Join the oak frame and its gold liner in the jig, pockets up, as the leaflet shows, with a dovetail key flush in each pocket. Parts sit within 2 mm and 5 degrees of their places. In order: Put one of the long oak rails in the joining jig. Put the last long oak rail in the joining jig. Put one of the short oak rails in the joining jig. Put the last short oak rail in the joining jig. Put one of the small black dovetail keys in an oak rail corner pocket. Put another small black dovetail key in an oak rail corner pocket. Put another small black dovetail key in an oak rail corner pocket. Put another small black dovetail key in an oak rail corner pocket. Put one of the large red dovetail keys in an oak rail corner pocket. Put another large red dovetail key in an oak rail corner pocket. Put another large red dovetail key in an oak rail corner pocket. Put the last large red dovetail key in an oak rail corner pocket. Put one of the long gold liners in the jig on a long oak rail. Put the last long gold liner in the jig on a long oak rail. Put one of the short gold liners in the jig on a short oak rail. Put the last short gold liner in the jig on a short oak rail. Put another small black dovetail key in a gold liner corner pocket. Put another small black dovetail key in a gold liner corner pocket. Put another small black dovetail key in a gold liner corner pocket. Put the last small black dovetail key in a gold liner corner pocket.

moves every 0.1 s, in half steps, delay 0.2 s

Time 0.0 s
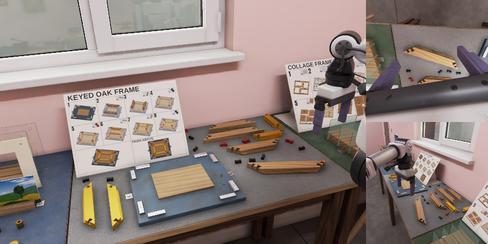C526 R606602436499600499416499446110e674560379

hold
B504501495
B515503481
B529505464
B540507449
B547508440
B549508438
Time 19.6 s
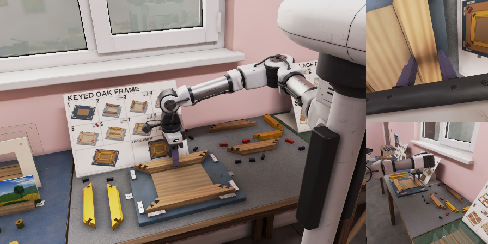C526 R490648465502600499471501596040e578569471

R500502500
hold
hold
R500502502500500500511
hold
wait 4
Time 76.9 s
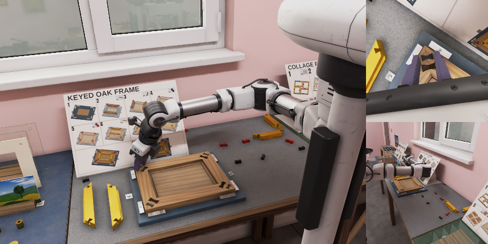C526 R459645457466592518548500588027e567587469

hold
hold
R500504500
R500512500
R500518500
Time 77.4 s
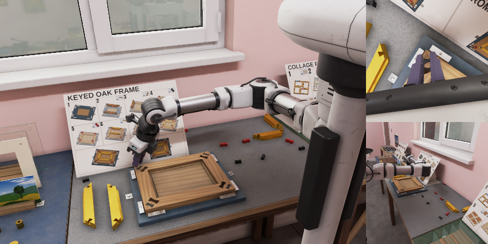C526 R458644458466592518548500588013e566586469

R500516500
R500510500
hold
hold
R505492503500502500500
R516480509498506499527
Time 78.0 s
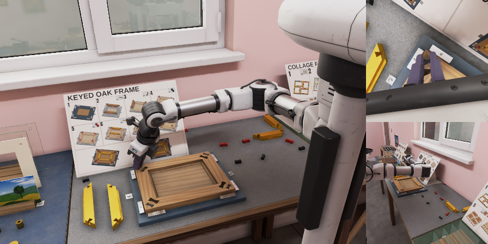C526 R457646458466592518548500588013e566588469

R543472525495514497500
R566476538490522494500
R583484548490528492500
R588494551490530492500
R592500552488532493500
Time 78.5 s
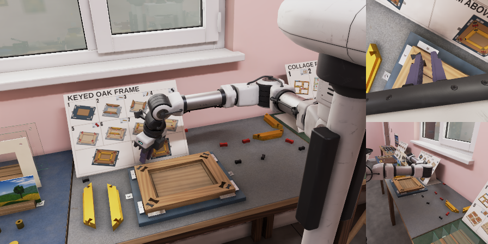C526 R468641464471594518558503581031e577585471

R597502554488534491500
R599502555488536491500
R599500555488534491500
R599500555488534491500
R597500555488534491500
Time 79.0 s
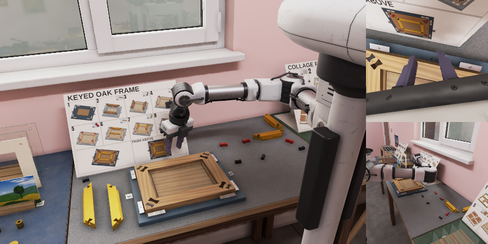C526 R494641478483597515581505559040e597585471

R597502554488534491500e561508488
R597502554488534493500e560504486
R596504552488534493500e556502485
R592506551488532491500
R583518547488530493500
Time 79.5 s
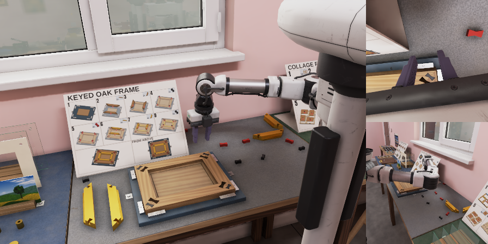C526 R520641493494600507595504530040e614585468

R573532541490526494500
R547538526495516495500
R521534512499508496500
R505522503
R500508502500500500500
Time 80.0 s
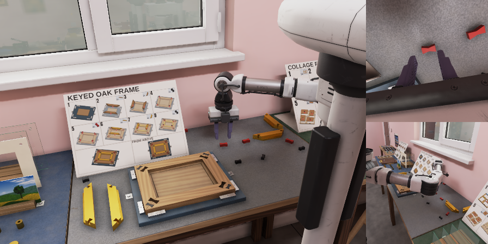C526 R538648503500600499600500508040e621588465

hold
hold
R498508499
R498516499500498500500
R500520500
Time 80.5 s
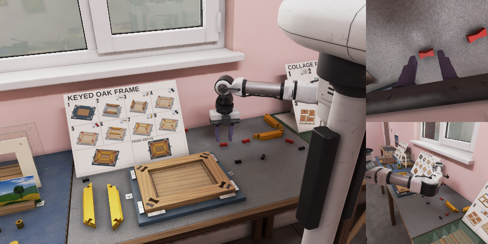C526 R538650503500600499600500508040e621589465

R500518500
hold
hold
R500500500500500500460
hold
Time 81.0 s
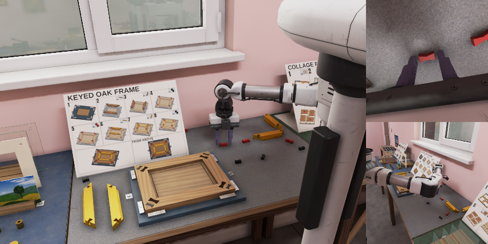C526 R538654503500600499600500508040e620590465

hold
hold
hold
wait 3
R500486500
R500468498
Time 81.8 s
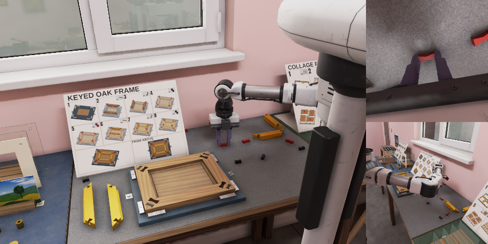C526 R538654503500600499600500508029e620590465

R493448489500504500500
R484436477500512500500
R472452459500522500500
R462476443500528500500
R456492434500532500500
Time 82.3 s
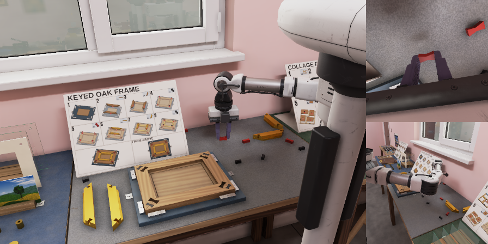C526 R536642500500600499600500502029e620584466

R454498433498534500500e473510508
R454500433498534500500e469510509
R456500434500534500500e469506509
R459502438500532500500e465510508
R463504445498530500500e469510507
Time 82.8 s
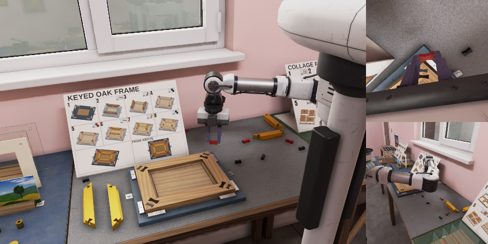C526 R524640482500600499596500472029e613585468

R472508457498522500500e477506505
R481510472500514500500e484506504
R491506488e492504502
Re498502500
hold
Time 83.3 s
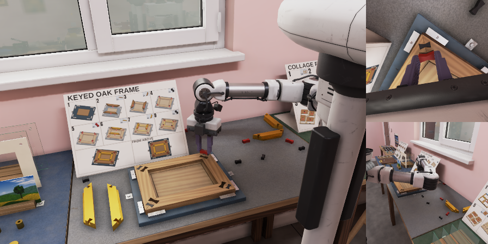C526 R516642470500600499588500453029e607587469

hold
R500508500498500500500
R500516500
R500518500
R500514500
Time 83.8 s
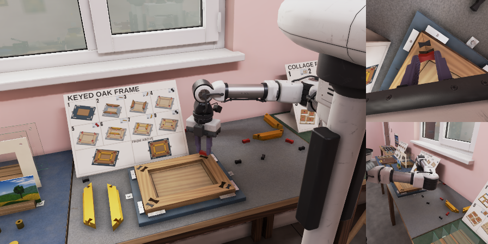C526 R516643470500600498588499453029e607588469

R500510500500502500500
R500510500
hold
hold
hold
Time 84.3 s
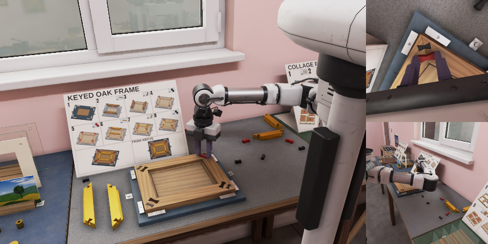C526 R516646470500600498588499452029e607590469

R500500500500500500510
R500500500500500500506
hold
hold
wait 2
R500496500
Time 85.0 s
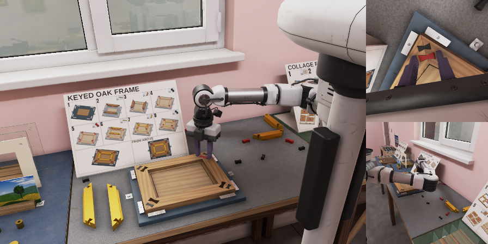C526 R516646470500600498588499452035e607590469

R500490500
R500490500500500500483
hold
hold
hold
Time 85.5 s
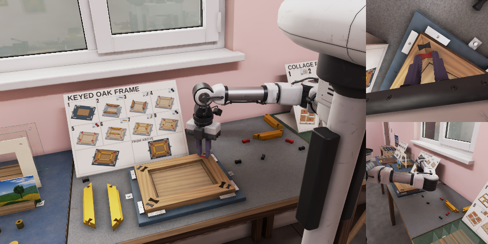C526 R516645470500600498588499452018e607589469

R500504500
R500508500
R500510500
R500512500
R500510500
hold
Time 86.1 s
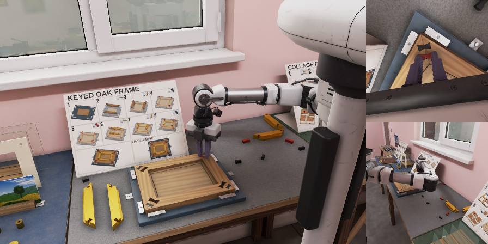C526 R516646470500600498588499452018e607590469

hold
R505492503500496498500
R513478511500492498522
R533470527500482500500
R553474543500472500500
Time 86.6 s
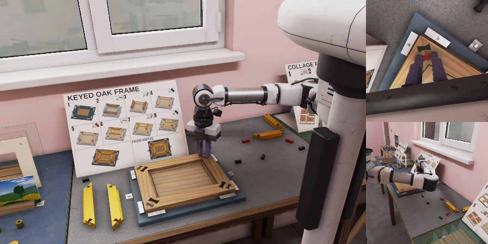C526 R517645471501600498589499454018e608588469

R566484553500466500500
R568496556500464500500
R569500558500462500500
R572500561500462500500
R574500561500462500500e546498479
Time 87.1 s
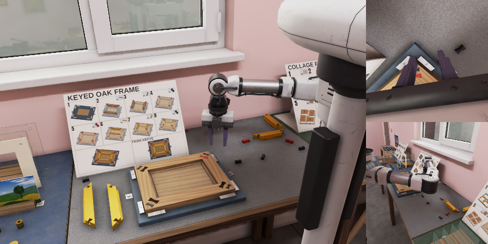C526 R534641485500600498599499484040e622585465

R573500559502460500500e546504477
R571500559502460500500e540502478
R569504558500462500500e533496482
R566518556500464500500
R559530550500468500500
